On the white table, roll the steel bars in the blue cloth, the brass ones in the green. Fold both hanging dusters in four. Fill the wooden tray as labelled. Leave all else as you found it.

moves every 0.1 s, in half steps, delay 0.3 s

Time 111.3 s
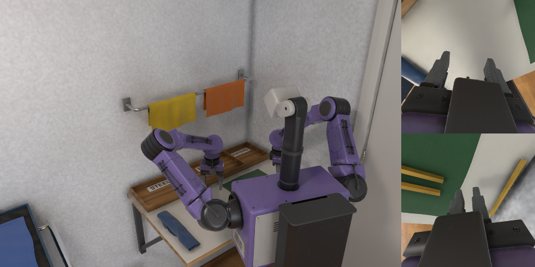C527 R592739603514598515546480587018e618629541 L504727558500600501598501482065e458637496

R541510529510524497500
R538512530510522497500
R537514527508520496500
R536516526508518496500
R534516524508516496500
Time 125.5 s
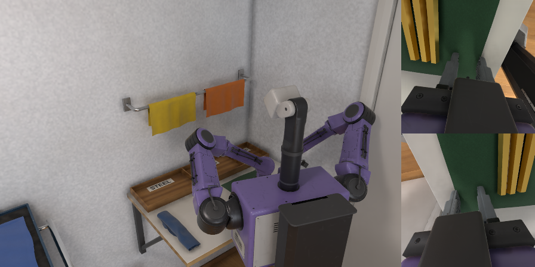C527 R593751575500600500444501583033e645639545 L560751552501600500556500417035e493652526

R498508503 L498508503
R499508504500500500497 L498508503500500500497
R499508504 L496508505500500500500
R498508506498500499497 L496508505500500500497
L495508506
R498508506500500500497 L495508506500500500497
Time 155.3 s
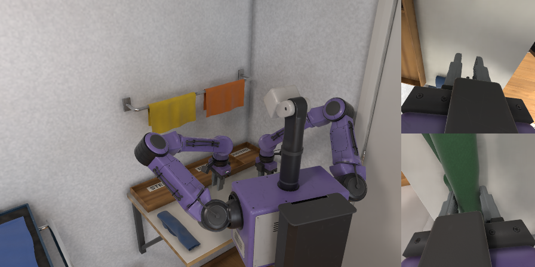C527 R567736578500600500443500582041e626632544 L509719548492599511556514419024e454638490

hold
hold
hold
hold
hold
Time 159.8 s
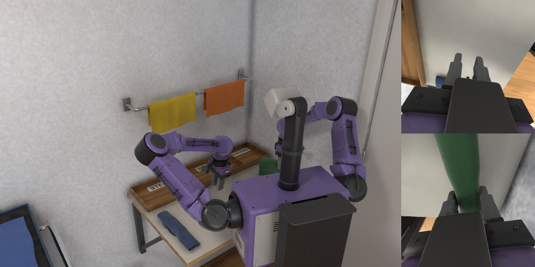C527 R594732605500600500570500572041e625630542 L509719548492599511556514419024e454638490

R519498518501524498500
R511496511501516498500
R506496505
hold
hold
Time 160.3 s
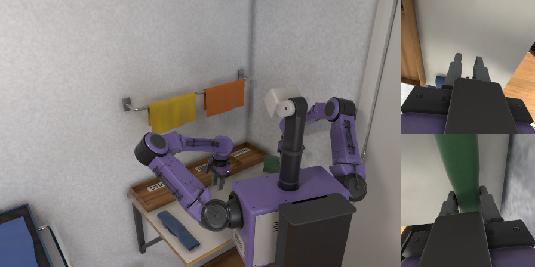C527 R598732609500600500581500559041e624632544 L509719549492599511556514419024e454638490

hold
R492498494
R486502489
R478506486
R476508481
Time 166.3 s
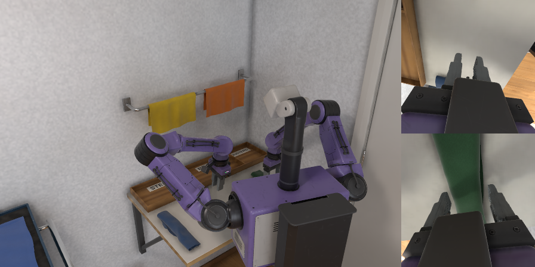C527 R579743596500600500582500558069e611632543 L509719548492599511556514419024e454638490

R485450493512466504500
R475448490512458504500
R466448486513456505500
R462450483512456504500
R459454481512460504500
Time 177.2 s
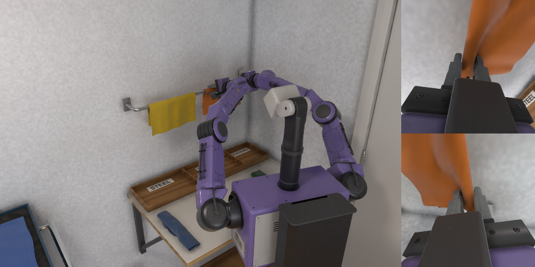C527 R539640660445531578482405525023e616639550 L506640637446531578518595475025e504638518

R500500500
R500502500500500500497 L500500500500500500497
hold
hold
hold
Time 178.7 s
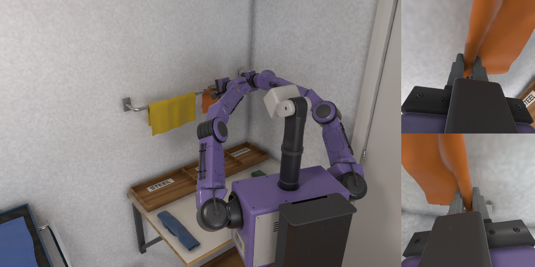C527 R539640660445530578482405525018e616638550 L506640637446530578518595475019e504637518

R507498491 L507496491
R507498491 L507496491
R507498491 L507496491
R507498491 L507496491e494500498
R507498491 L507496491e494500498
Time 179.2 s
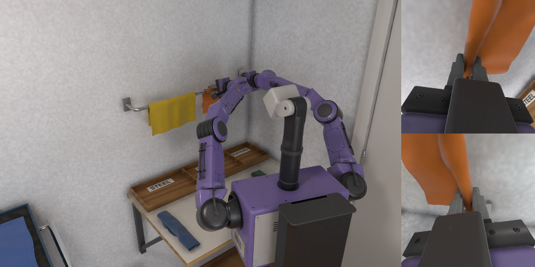C527 R539640659445530578482405525018e618637549 L506640636445530578518595475018e504636517

R509496489 L507496491
R507498491 L507496491
R507498491 L507496491
R507498491 L507496491
R506498492498500499497 L505498494498500499497
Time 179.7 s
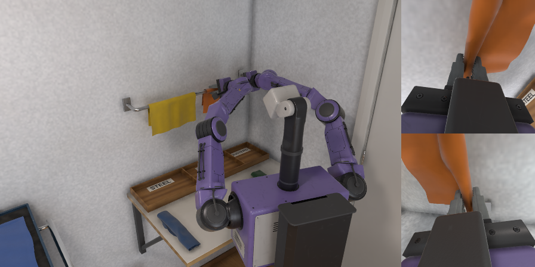C527 R540639658445530578482405525018e619636547 L508639635445530578518595475018e503636516

R504498495 L504498495
R504498495498500499497 L502498494500500500497
R505496494500500500500 L503496492
R506496492500500500497 L503496492500500500497
R505496494 L505498494500500500500
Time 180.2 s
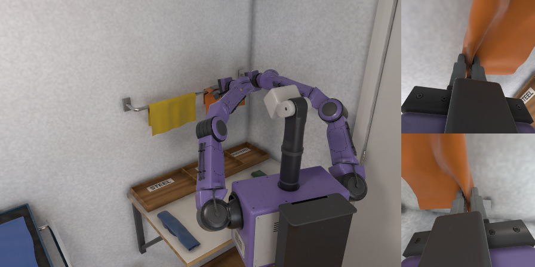C527 R542639656445531578482405525010e621635546 L509639633446531578518595475010e503635515

R505498494500500500497 L505498494500500500497
R502498494 L505498494
R502498494
hold
hold
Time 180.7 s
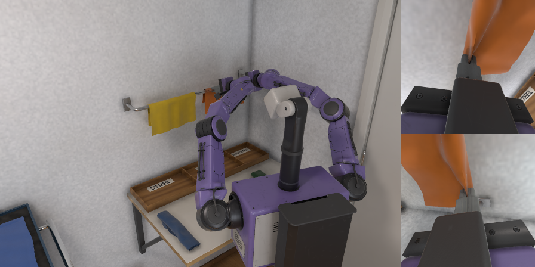C527 R543638655445531578482405525002e622633545 L510638632446531578518595475002e503634514

R500500500500500500507 L500500500500500500507
hold
hold
hold
hold
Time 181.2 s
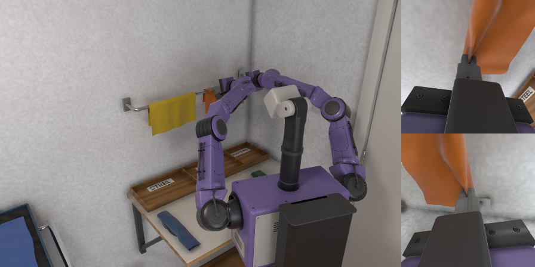C527 R543638655445531578482405525002e622633545 L510638632446531578518595475003e503634514

hold
hold
hold
hold
hold
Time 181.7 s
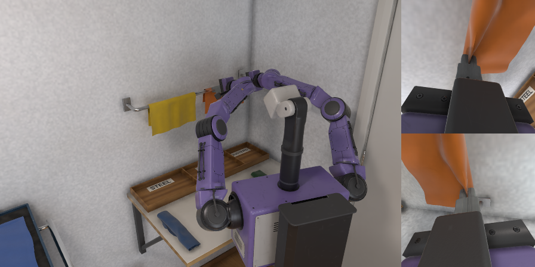C527 R543638654445531578482405525002e622633545 L510638632446531578518595475003e503634514

hold
hold
hold
hold
hold
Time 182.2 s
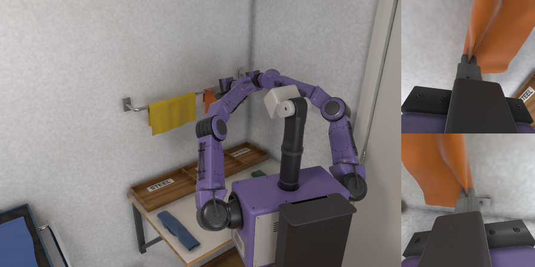C527 R543638654445531578482405525002e622633545 L510638632446531578518595475003e503634514

hold
R501498498500500500492 L501498498500500500492
R504492495498500499500 L502492494498500499500
R507484491497500498500 L506486489497500498500
R510480485 L510480485495500496500
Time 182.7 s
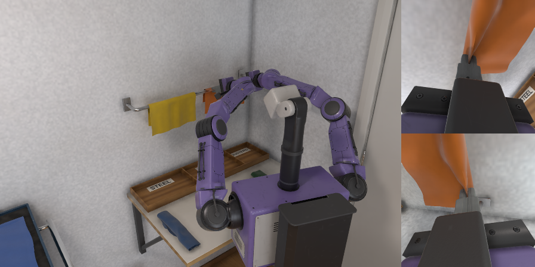C527 R543638654445531578482405525002e622633545 L510638632446531578518595475002e503634514

R512480481495500496500 L512480481495500496500
R514484478495500496500 L514482478494500498500
R514486478492500497500 L516486477494500498500
R517488475495500496500 L519490476495500496500
R518490474495500496500 L518492474494500495500
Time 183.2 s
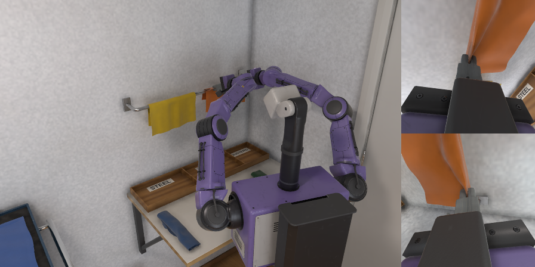C527 R545635652446534577480406528002e624631543 L512634629446534577519594472002e504632513

R521494470495500496500e530488485 L521494470494500495500
R522496469494500495500 L520496468494500495500
R523500464489500494500 L524498466492500494500
R526502460488500493500 L525504461488500493500
R528510451483500489500 L530510452483498489500e495490486
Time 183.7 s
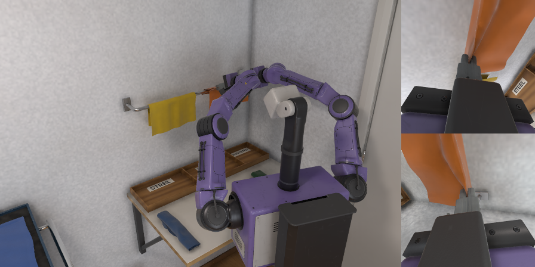C527 R548633646447538576478407531002e629629540 L516633623447538576522592469002e504629510

R533518445481500485500 L532518443480498487500e491488485
R531526441476500481500 L533526442477500484500
R529534444474500482500 L527534443475500483500
R516548447472500481500 L516546447472500481500
R504564450469500478500 L504564450469500478500
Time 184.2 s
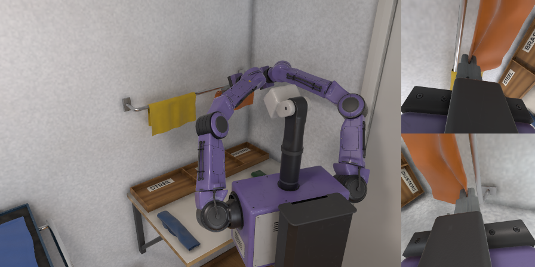C527 R555635636451550571471413541002e635626535 L522635613450550571529587459002e503626507

R488590447466500476500 L488588447466500476500
R476610443464500474500 L476610443464500474500e431502491
R469628443464500474500 L467626441463498473500e421508494
R466632443463500476500 L466634443461498475500e420516498
R469630453464500477500 L469630453464498477500e428522504
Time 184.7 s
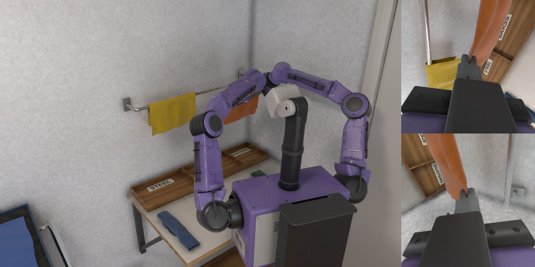C527 R555652624461573556458432560002e634624533 L522652601461572557541569441002e496624504

R472622461468500480500 L471624462468500480500
R477614471474500482500 L474614472472500481500
R477606477477500484500 L477608477475500483500
R479600481480500487500 L478600480478500486500
R481594482483498486500 L481594482481500488500e460532515
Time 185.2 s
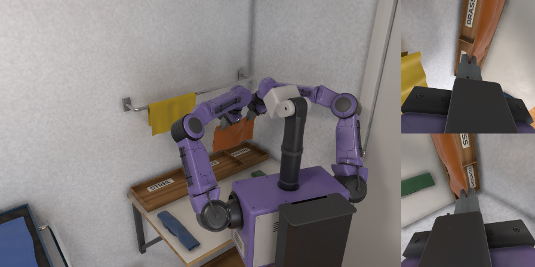C527 R549675616473588539450452572002e626626537 L516675593472588540550548428002e481629504

R483588486483498486500 L483588486484500488500
R483584489484500488500 L483586489484500488500
R483580492485500490500 L483580492484500488500
R485576493486500492500 L485576493485500490500
R487570495486500492500 L487570495486500492500
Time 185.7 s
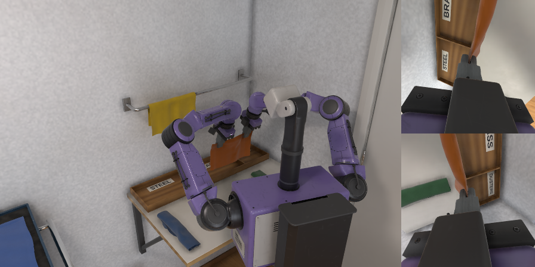C527 R545697612482595526445469578002e617630543 L512697589482595526554532422002e473635507

R488566496487500490500 L487566497486500492500e481536518
R487564500489500491500 L487564500489500491500e480538520
R489560501489500491500 L488560503489500491500
R492544501 L492544501
L496522499495500496500
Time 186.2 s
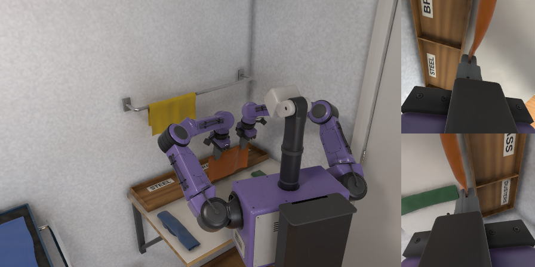C527 R542710612488598518444478580002e610637548 L509710589487598517556522420002e469642511

hold
hold
hold
hold
R499500502
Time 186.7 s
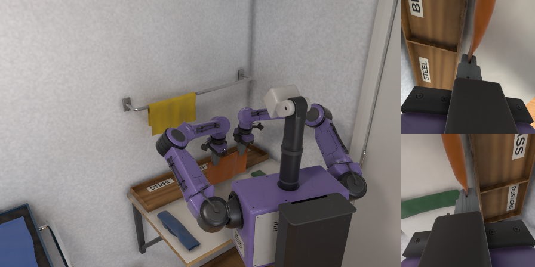C527 R541715612490598514443482581002e607640550 L508715589490598514556517419002e468645513

hold
L500500500
hold
hold
hold
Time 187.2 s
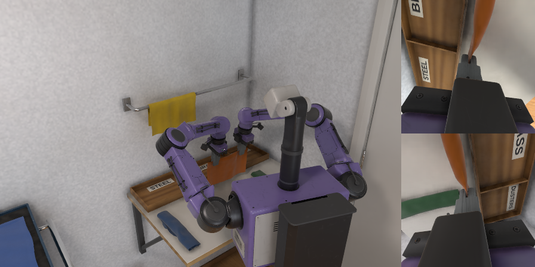C527 R541715612490598515443482581002e607640550 L508715589490598514556517419002e468645513

hold
hold
hold
hold
hold
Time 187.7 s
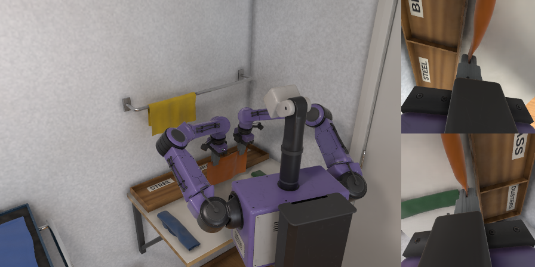C527 R541715612490598515443482581002e607640550 L508715589490598514556517419002e468645513

hold
hold
hold
hold
hold
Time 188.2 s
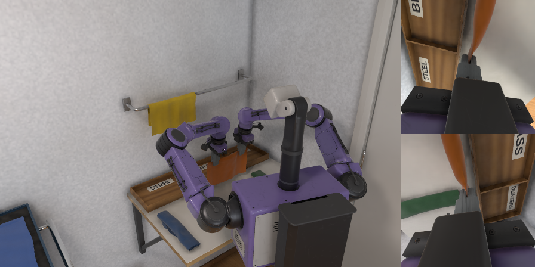C527 R541715612490598515443482581002e607640550 L508715589490598514556517419002e468645513

hold
hold
hold
hold
hold
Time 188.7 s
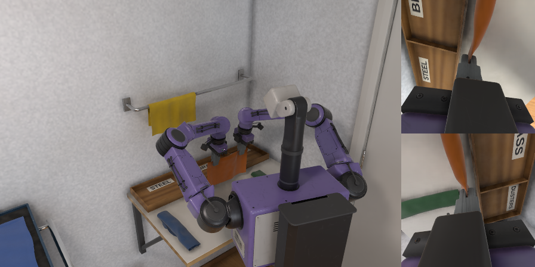C527 R541715612490598515443482581002e607640550 L508715589490598514556517419002e468645513

R490508490 L489508491
R479516481 L479516481
R474524475e489506501 L473524476
R476526476 L476526476
R487530477 L485530480
R499534482502500501500 L498532483502500501500
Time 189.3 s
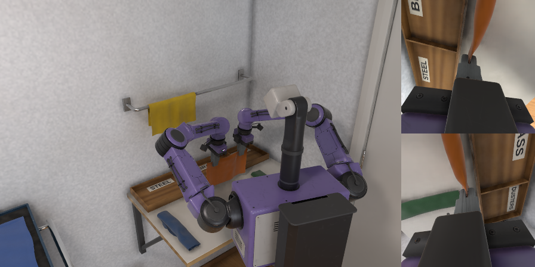C527 R539717610490598515444482581002e606641549 L507717587490598514556517419002e465645511

R509538482 L508538483
R515542481503500502500 L514540478503500502500
R517544475503500502500 L518544474503500502500e498508503
R519544472503500502500 L519546472505500504500
R521544470503500502500 L521546470
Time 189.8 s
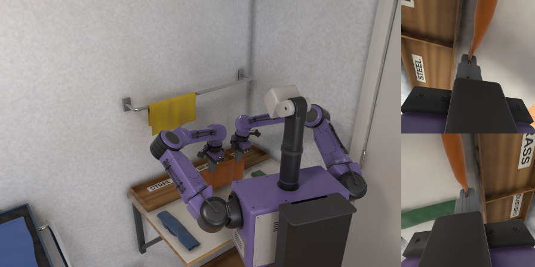C527 R538724606490598515444482580002e606641550 L505724583490598515556518419002e463646510

R522544469505500504500 L521544470505500504500
R523544467505500504500 L523544467505500504500
R526542464505500504500 L524544466505500504500
R527542463505500504500 L525542461506500502500
R528542461505500504500 L526542460506500502500e511500509
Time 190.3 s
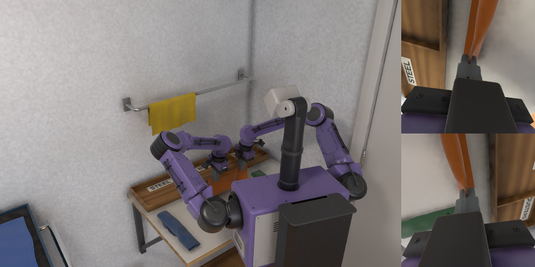C527 R541733600487598518444478580002e609638548 L509733578487598518556522420002e464646511

R528540461505500504500 L528540458505500504500e511500509
R529538459505500504500 L529538459505500504500
R525534461505500504500 L528534461506500505500
R527530463505500504500 L527530463
R524524463505500504500 L524524466505500504500
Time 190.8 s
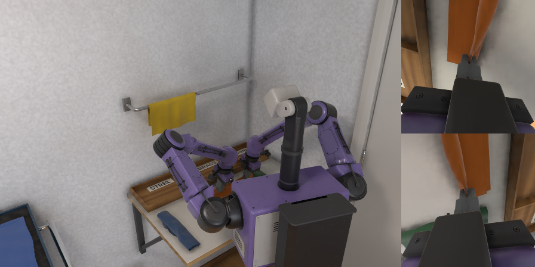C527 R548742592484596522445473579002e609634545 L515743569484596522555527421002e467646513

R524520466 L522520466
R522516469 L522516469
R522514469 L521514470
R521512470 L521512470e511498506
R519510472 L519508472e509500505
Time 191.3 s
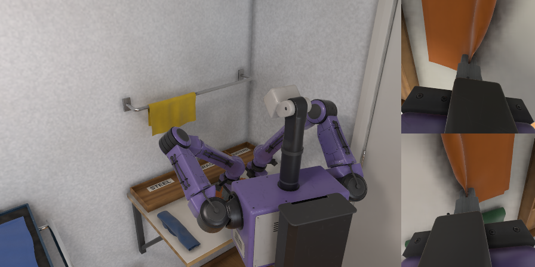C527 R552747585482595525446469578002e606631540 L519748562482595525555531422002e472644515

L513506480
R507504491
hold
hold
hold
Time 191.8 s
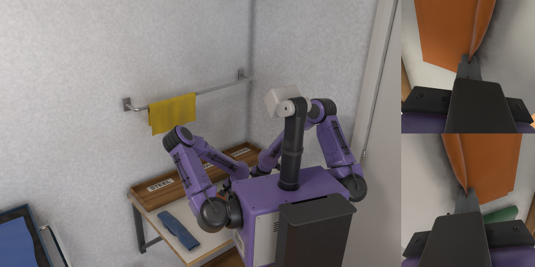C527 R556749580482595525446469578002e605628537 L523749557482595525555531422002e474644515

hold
R501502498501500498518 L501502498500500500518
R501500498 L501500498
R502498497 L502498497
R503496492 L505496494
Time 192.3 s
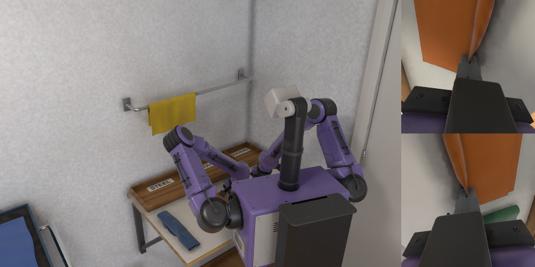C527 R556749580482595525446469578014e604628537 L523749557482595525555531422017e474644515

R507496488 L507496488
R510498485497500500500 L510498485498500499500
R515500481 L513500480
R518500474497500498500 L518500474497500498500
R523500467495500496500 L525498469495500496500
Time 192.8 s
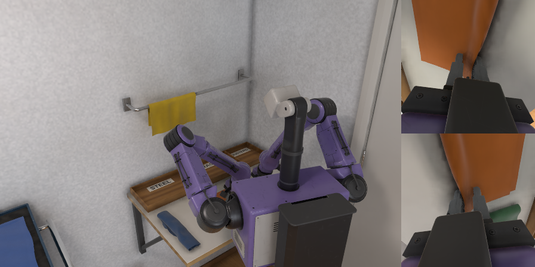C527 R557749578483595526446469578020e604627535 L524749555482595525555531422020e475643515

R526496464494500495500 L527496463494500495500
R523490467491500493500 L523490467491500493500
R517484475489500491500 L518484474488500493500e482502494
R510474485486500492500 L511474486486500492500
R505468491486500492500 L506468492486502492500
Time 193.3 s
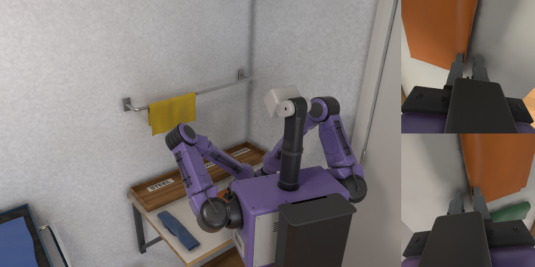C527 R562748572485596522445473579020e607625533 L529748549485596522556527421020e477642515

R504464495486500492500 L502464497487500490500
R502464497489500491500 L502464497489500491500
R502474497 L501474498
hold
R500496500498500499500 L500496500
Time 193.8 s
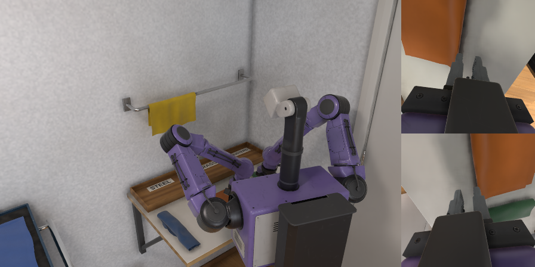C527 R563741570491599513444485581020e617625536 L530741547492599513557515419020e471642512

hold
R500500500
hold
R496498499499504502522 L494494498500500500516
R490498503497514500500 L487486497502500501500
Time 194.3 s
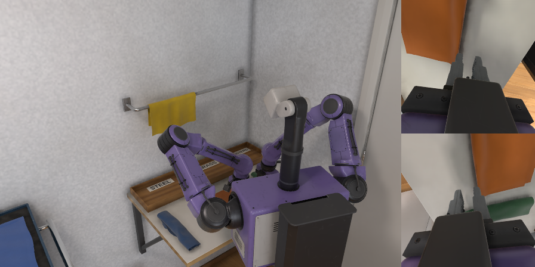C527 R563740570492599512443486581020e619625536 L530740547492599512557514419020e470641511

R483498505497524500500 L478478498503500502500
R481498505496528499500 L474474497
R478498506496530499500 L470472497503500502500
R481498505494532501500 L470470497503500502500e472492471
R479498507496534502500 L467468500505500504500
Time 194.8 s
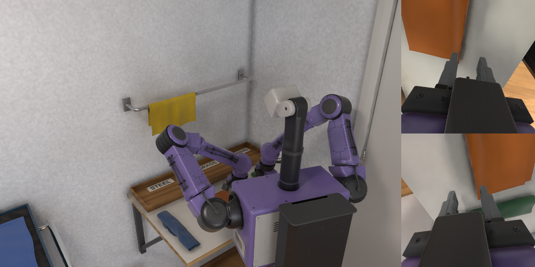C527 R561740570493599511452487587042e616625536 L528738546491599513557516419036e468640508

R479498507496534502500 L467468500505500504500
R478498506496534502500 L464466500505500504500
R476498504494536501500 L462466500505500504500
R473500505494538501500 L459464501505500504500
R473500505494540501500 L459464501505500504500
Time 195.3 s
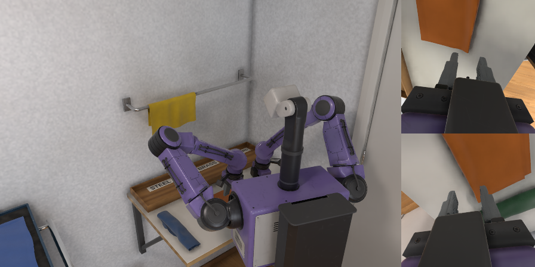C527 R556740571495599509476490597042e610625535 L520730546489598516556520420036e462638501

R473500505494540501500 L458462502505500504500
R473498505494540501500 L456460504503500505500e469502458
R472500506494542501500 L453460504505500507500
R471500505494544501500 L451458505506500505500
R469502507496546502500 L448456505508500506500
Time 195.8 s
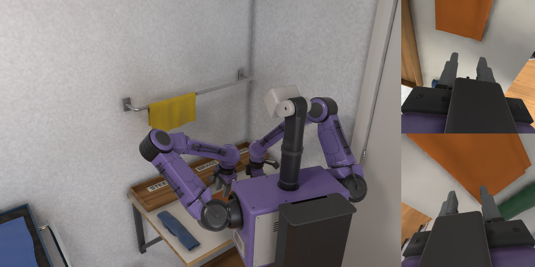C527 R551740572497600506505494600042e603627535 L511723546487597520556524420036e456637492

R469504504497546500500 L445456508508500506500
R469508504497546500500 L444454510508500506500
R469510504497546500500 L443454511508500506500
R471512505497544500500 L443456511508498506500
R472514503496542499500e469518504 L445458512508498506500e476514463
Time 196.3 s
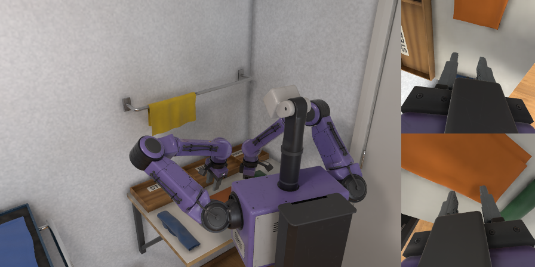C527 R545740573498600504534497594042e596629533 L502714548484596525555529422036e450638482

R475516503497540498500e477520513 L449460513508498506500e479516468
R475516503498538499500e485522519 L452462513507500508500e479518471
R476518501498534499500e491522518 L453464514505500507500e484514475
R478516503499532502500e495522519 L455466513506500505500
R479516501499530502500e497520520 L457468512505500504500
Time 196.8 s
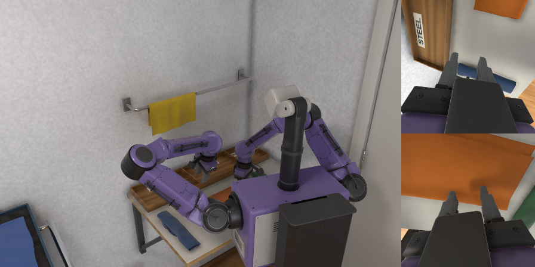C527 R539743574500600502561499580042e590633534 L490706550480593530554536424036e444641474

R480514502499528502500e495518516 L461472510506500505500e481524485
R482514501497526500500e490518513 L464474510e482526491
R484514500498526499500e488516509 L466476511505500504500e483526492
R487512500498520499500 L470478509
R492506501500512500500 L482486506503500502500
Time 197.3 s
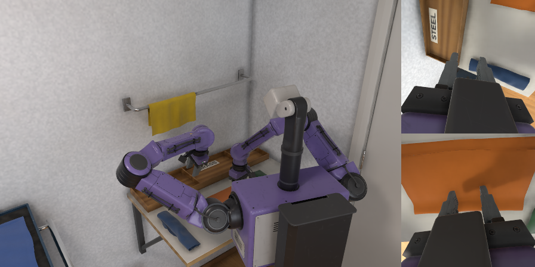C527 R535746574500600501576500565042e588637538 L482699553477591533552540425036e441645470

hold
R500500500
hold
hold
R500504500
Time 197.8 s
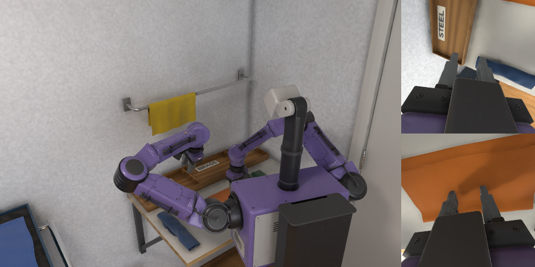C527 R533748575500600500582500557042e587639539 L478697554476591535552542426036e439647469

R500506500e505506509
R500510500e507510513
R500512500e508510516
R500514500e504510511
R500514500
R501512498
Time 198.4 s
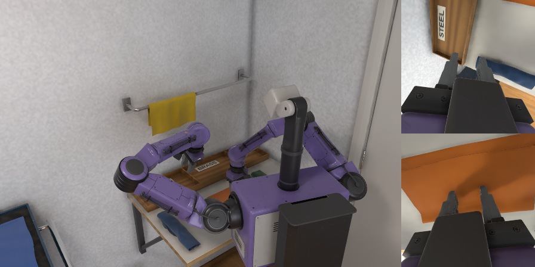C527 R533749575500600500582500558042e588640540 L478697554476591535552543426036e440647469

R500510500
hold
hold
hold
hold
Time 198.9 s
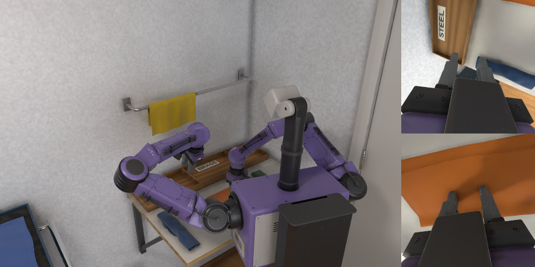C527 R533751575500600500582500558042e588641541 L478697554476591535552543426036e440647469

R501506498500500500497
hold
R501506498500500500497
L500500500
R500506500498500499497
hold
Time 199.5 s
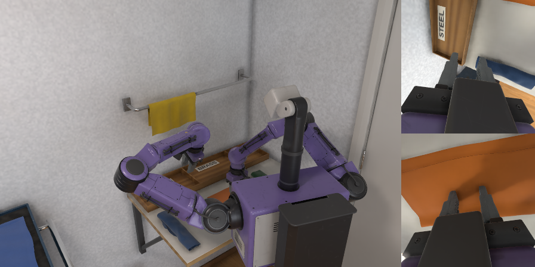C527 R533751575500600501582500557037e588641541 L478697554476590535552543426036e440647469

R500506500498500499497
R501506498500500500500
R501506498500500500497
hold
R500506500500500500497
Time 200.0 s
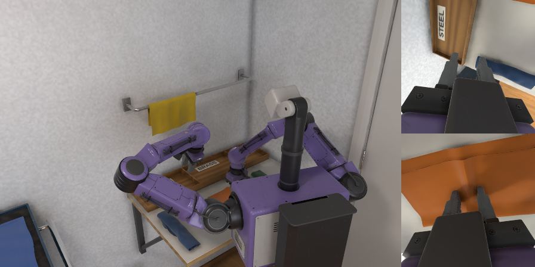C527 R533751575500600500582500557032e587641541 L478697554476590535552543426036e440647468

hold
R500506500500500500497
hold
R503506500498500499497
hold
